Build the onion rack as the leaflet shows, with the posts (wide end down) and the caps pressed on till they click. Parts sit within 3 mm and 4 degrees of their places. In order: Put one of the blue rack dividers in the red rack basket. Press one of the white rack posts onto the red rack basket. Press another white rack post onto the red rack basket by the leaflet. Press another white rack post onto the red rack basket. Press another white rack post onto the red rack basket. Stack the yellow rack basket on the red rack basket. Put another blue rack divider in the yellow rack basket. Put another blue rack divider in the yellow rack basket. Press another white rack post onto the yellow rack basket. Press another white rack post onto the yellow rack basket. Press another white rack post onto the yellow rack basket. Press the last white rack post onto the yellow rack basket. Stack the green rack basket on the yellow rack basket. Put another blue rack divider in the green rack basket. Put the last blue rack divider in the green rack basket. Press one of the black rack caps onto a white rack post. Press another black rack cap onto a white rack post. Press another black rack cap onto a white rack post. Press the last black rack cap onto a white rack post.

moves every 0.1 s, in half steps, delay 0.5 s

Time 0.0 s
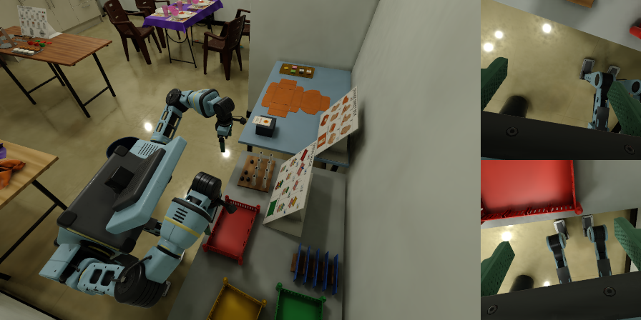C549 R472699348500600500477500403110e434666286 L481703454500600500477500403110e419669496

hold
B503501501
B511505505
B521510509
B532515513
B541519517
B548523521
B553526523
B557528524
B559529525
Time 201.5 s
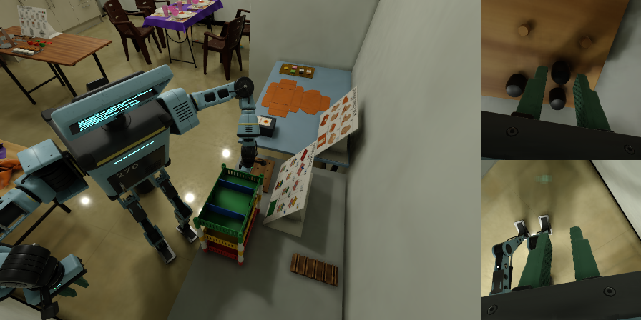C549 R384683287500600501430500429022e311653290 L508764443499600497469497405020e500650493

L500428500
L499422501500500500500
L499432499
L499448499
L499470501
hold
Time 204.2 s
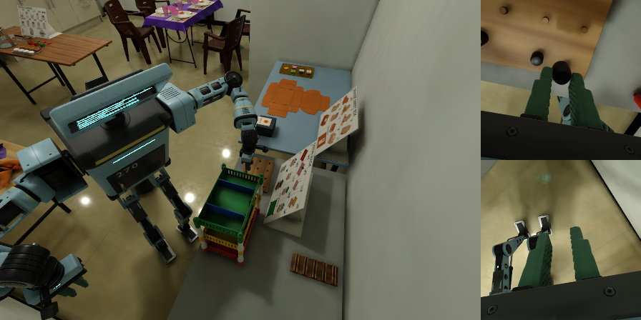C549 R384683287500600501430500429022e311652290 L509743447500600498472498404020e487657515

L499500490500504500500
L497500494
L499500496
hold
hold
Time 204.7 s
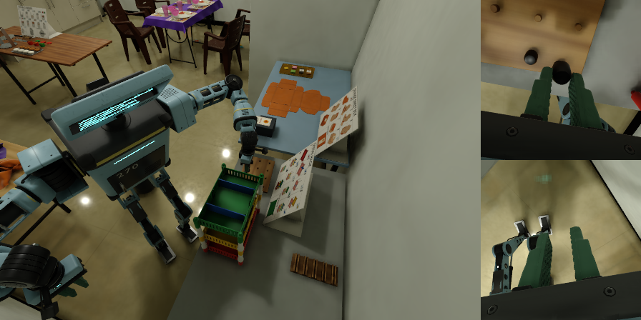C549 R384683287500600501430500429022e311653290 L508743444500600497470498404020e487661515

L503496497500502500500
L511476479500504500500
L521454458500508500500
L532438443501510499500
L538428435501512499500
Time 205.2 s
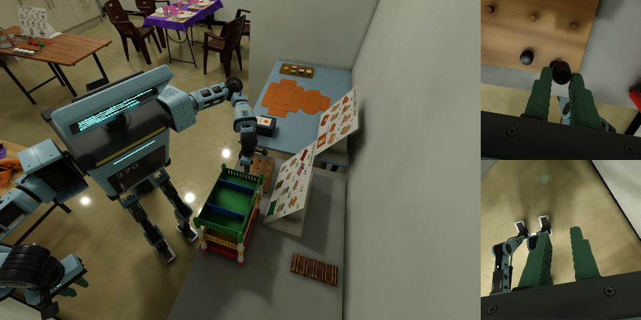C549 R384683287500600501430500429022e311653290 L508743443499600498469497405020e487663514

L539422431500512497500
L538422429500512497500
L538424429501512499500
L538424429501512499500e540488405
L537424431501512499500e541454418
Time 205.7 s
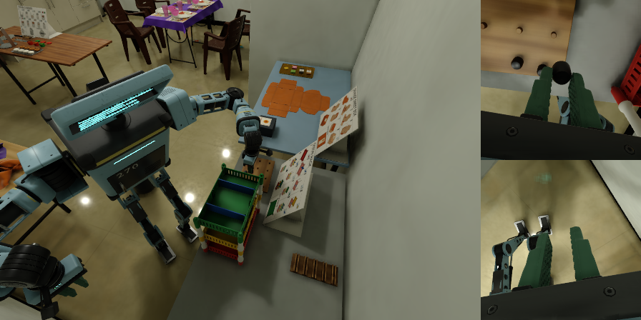C549 R384683287500600501430500429022e311653290 L515731432499600498462497407020e490680506

L538422432501512499500e537440422
L537422431500512497500e531436422
L537422428500512497500e524428423
L532424426499512499500e517424421
L526424422499512499500e509420421
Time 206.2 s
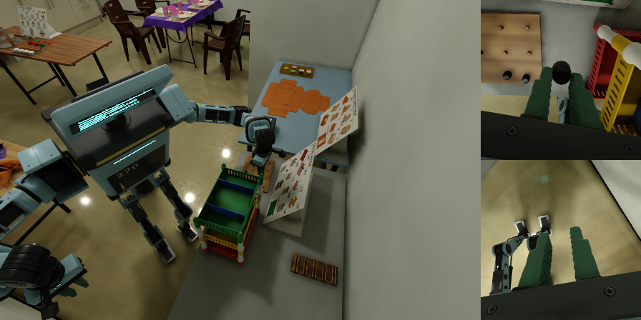C549 R384683287500600501430500429022e311653290 L525710413499600499452498412020e501682481

L512432416499512499500e502418419
L498440412500512497500e493424416
L482450407500512497500e485426416
L467460405500512500500e476432421
L452474408500512500500e473456421
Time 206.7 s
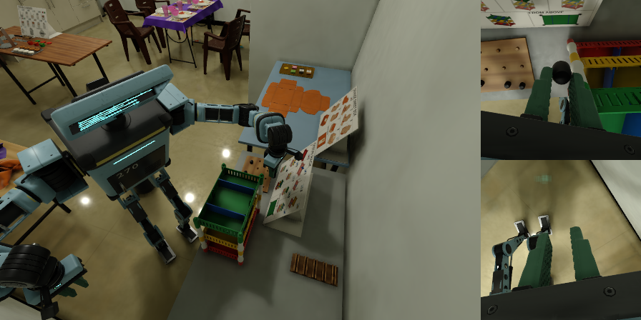C549 R384683287500600501430500429022e311653290 L535689393499600499442498418019e508662459

L441482410499512499500e472478428
L434494414499512499500e472490428
L431498417500512500500e466490431
L428500417501512499500e460496428
L428498417500512497500e455492425
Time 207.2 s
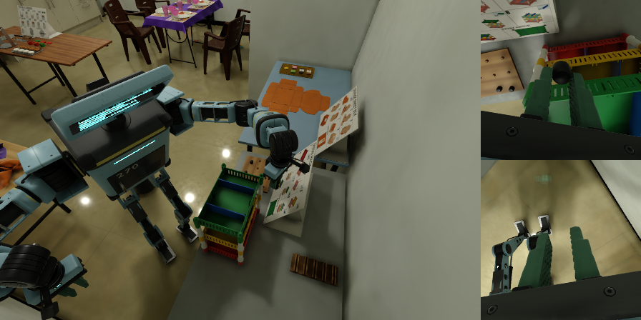C549 R384683287500600501430500429022e311653290 L529677368499600500433499426019e503644437

L427504418500512500500
L429500421500512500500
L443516436500510500500
L462520453499506499500
L481522477
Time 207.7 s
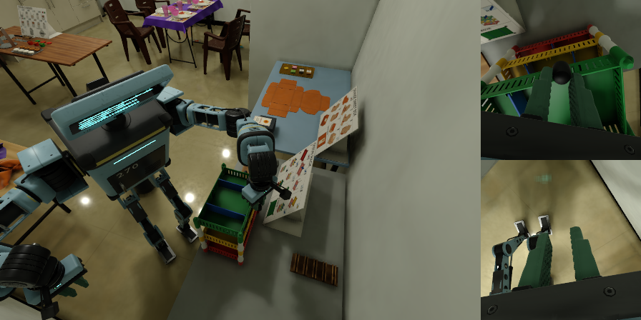C549 R384683287500600501430500429022e311653290 L511677344500600500425500434019e493642416

L492518491
hold
L500504500500502500500
hold
L501500501
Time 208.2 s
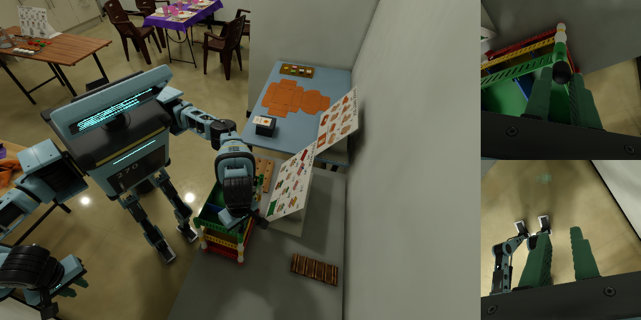C549 R384683286500600501430500429022e311653290 L498680329500600500421500439019e482642402

hold
hold
hold
hold
hold
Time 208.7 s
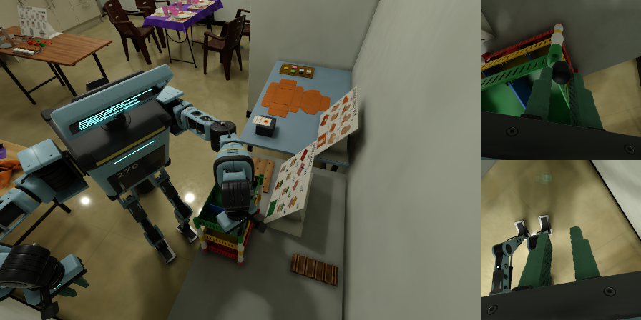C549 R384683287500600501430500429022e311653290 L498681328500600500420500440019e483643402

L504504507499498501500
L507508513
L507510513
L503508509499500501500
hold
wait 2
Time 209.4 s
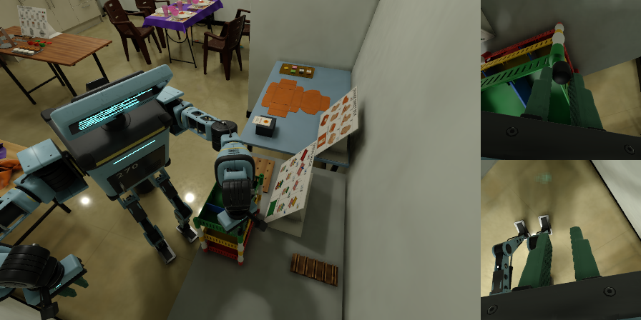C549 R384683287500600501430500429022e311653290 L498682330500600499421500439019e485644404

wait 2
L499502499
L497502497503500500500
L497504497
L499506499500500500500
L500510500
L501512501
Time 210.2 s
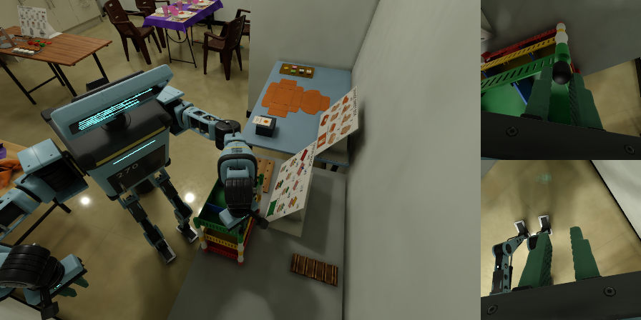C549 R384683287500600501430500429022e311653290 L499683331499600499421499439019e486645406

L500512500
L501512499
L500512500
L500512500
L500510500
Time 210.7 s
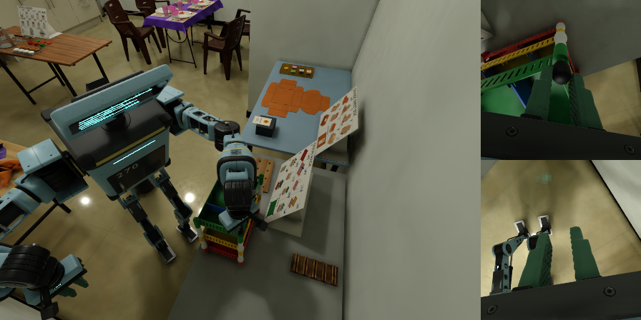C549 R384683287500600501430500429022e311653290 L498685331499600499421499439019e486646405

L500512500
L500512500
L500516500e503500503
L500520500
L499524501
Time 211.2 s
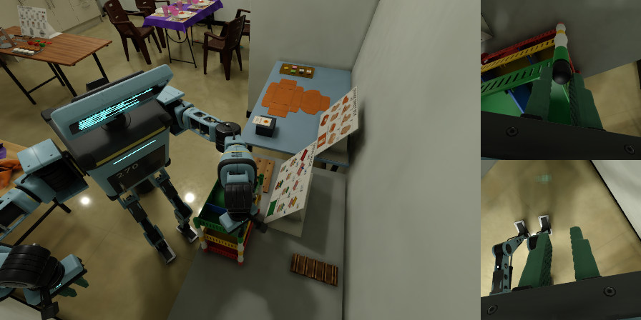C549 R384683287500600501430500429022e311653290 L499688330499600499421499439019e487648405

L501502499500500500500
L500502500501500501500
R501500499
hold
hold
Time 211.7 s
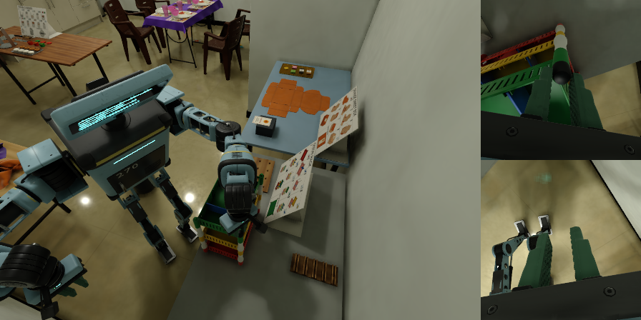C549 R384683287500600501430500429022e311653290 L499689330500600498421499439019e487647406

hold
L499502501503500500514
hold
hold
hold
L500494500
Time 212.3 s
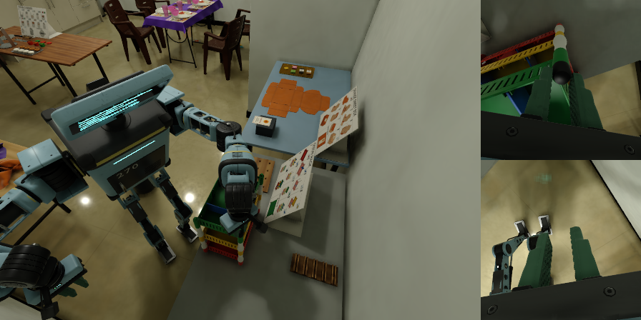C549 R384683287500600501430500429022e311653290 L499689330499600498421498439019e487647406

L501470501501502499500
L503442509500504500503
L512430533500506500500
L525434565500510500500
L535454588501512499500e552470583
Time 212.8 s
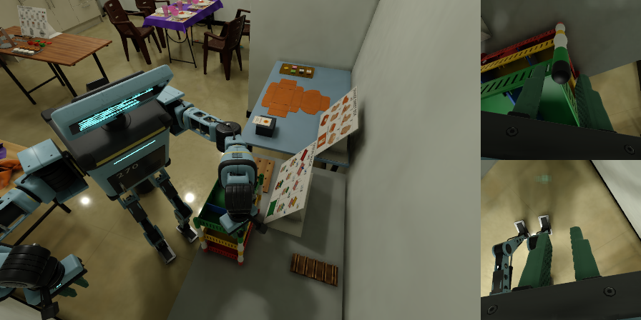C549 R384683287500600501430500429022e311653290 L498689331499600499421499439033e487647406

L540474599503512500500e553466598
L541488603501512501500e550474604
L539496603501512501500e544490604
L537506605501512501500e537494605
L534514605501514501500e530502603
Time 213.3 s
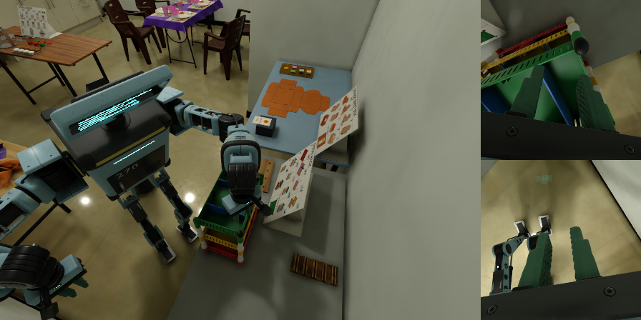C549 R384683287500600501430500429022e311653290 L503673343500600499416500445036e493639416

L527520603501514501500e525512600
L519534603504512502500e520526598
L513542600503512500500e513530600
L508552597501512501500e506530601
L497560590501512501500
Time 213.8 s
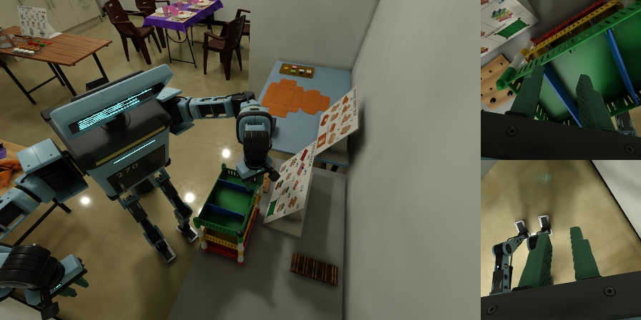C549 R384683287500600501430500429022e311652290 L513672371500600499410500456036e503636445

L490568583501512501500
L484576577501512501500
L482578574500512500500
L480580573500512500500
L479580571501512501500
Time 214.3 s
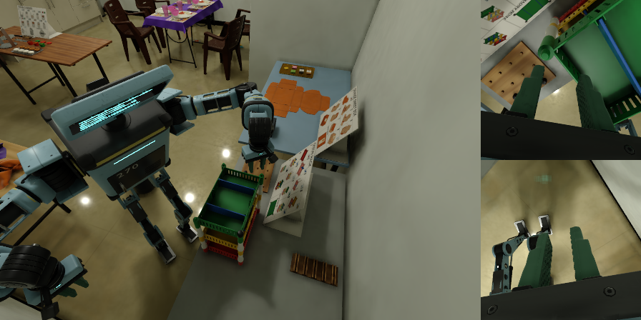C549 R384683287500600501430500429022e311653290 L515684398500600500406500466036e506644472

L478580570501512501500
L478580570500512500500
L481582567500512500500
L481584564500512500500
L482588560500512500500
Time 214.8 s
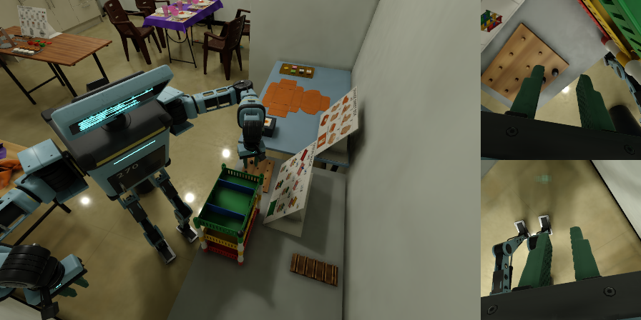C549 R384683287500600501430500429022e311653290 L509705418500600501403500478036e500654494

L484592556500512500500
L486598546500512500500
L490600536500512500500
L495586524500510500500
L497566511500508500500
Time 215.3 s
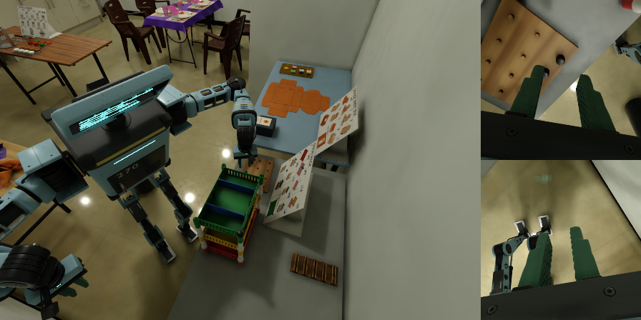C549 R384683287500600501430500429022e311653290 L503728437500600501401500489036e491660510

L498544504
L499524501
L500510500
L500504500
hold
